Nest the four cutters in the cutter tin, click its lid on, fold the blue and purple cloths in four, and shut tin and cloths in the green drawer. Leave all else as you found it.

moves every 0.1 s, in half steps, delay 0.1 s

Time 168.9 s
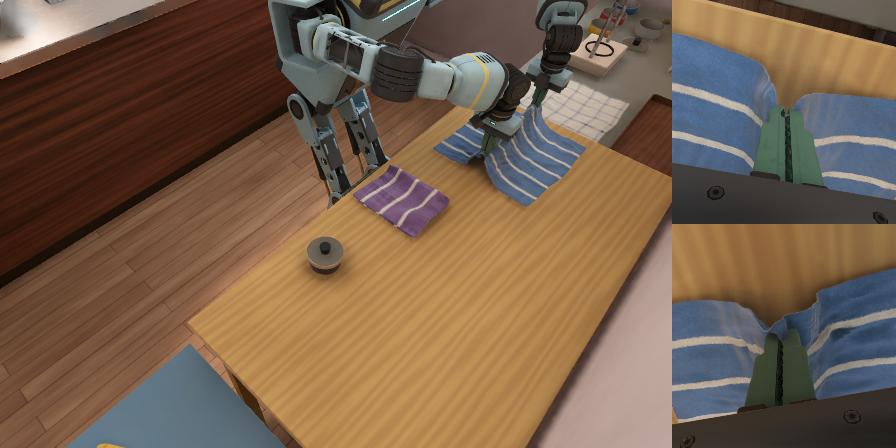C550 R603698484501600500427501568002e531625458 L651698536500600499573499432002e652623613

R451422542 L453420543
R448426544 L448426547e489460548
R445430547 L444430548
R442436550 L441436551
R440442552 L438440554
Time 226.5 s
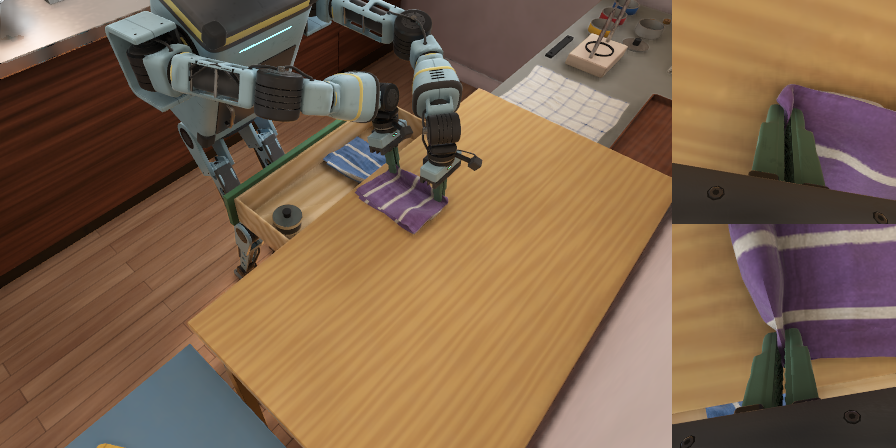C550 R545713478526594477432500426005e472634449 L571713451513599488432500427003e552645533

R484412512 L485414513500498500500
R481398515 L482400516
R478394515 L481394518
R472396520501500501500 L475396523
R463404528e479436500 L466404531501498501500e507438531
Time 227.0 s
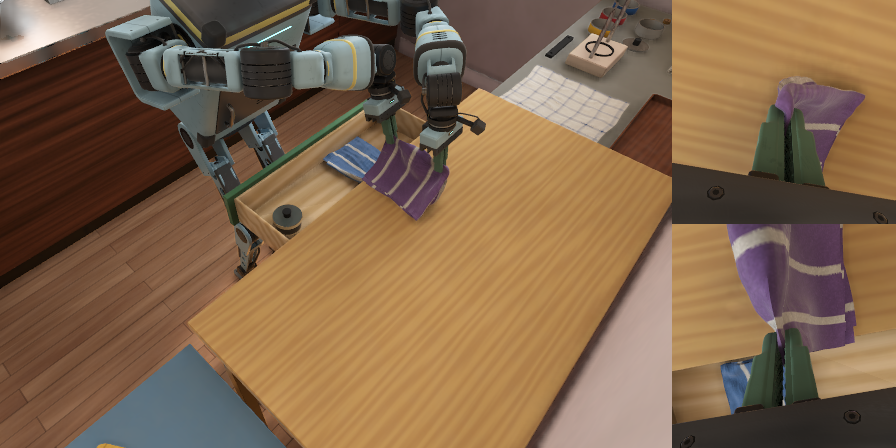C550 R539686482526594477433500426005e467618447 L565687456513598488432500426003e555630540

R446436547503500506500e483450505 L447436549504500504500
R426474565505500509500e490468507 L428474566507500507500
R418506570508500509500 L422508574508500509500
R416520571508500509500 L419522574508500509500
R416530571508500509500 L416530574508500509500
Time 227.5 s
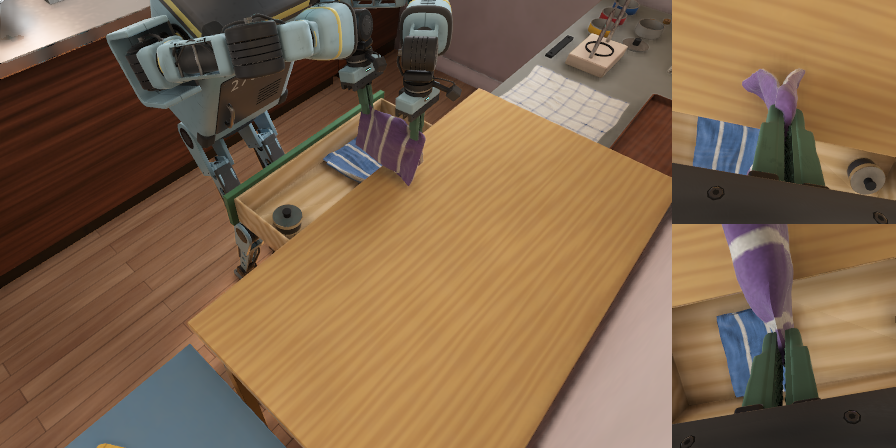C550 R519680499520596482433500426005e464610448 L547680473508599493432500426003e560624552

R416528574508500509500 L416530577507500510500
R417528573508500509500 L417530576507500510500e510506532
R422526569508500509500 L423528570507500507500e507502526
R438520554507500507500e515518516 L438522554505500506500e505504517
R457514536505500506500e517532506 L456518538505500506500e504508507
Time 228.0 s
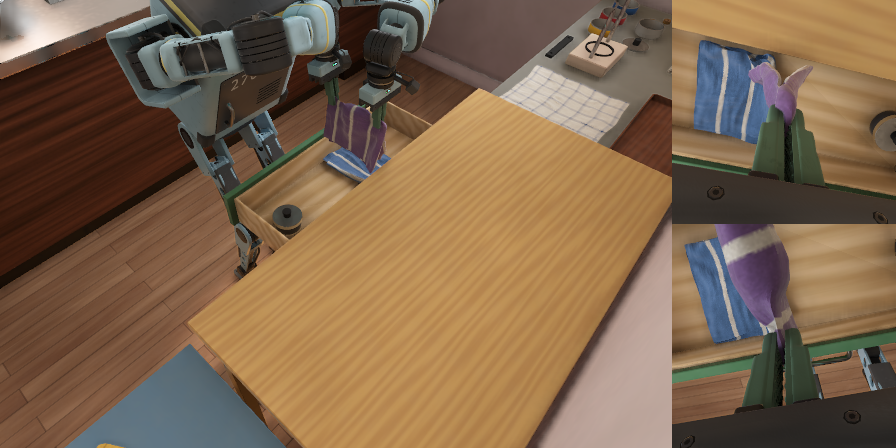C550 R499687517513598488433500426005e468612453 L527687492502600499432500427003e562625560

R479508519e511528501 L479510519
Re504510502 L494504505
hold
hold
hold
